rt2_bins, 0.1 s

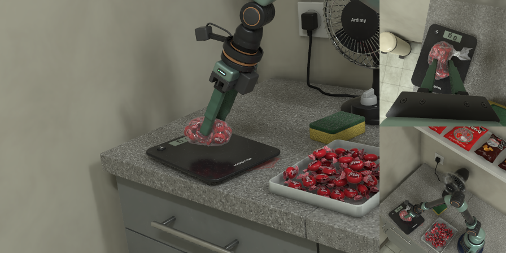R 462 110 70, 45 11 -88, 10 -99 -7, 27. Camera -302 894 466, 68 -65 -34, -71 -69 -11

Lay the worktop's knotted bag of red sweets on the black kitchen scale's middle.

0 127 130 122 128 128 129 177
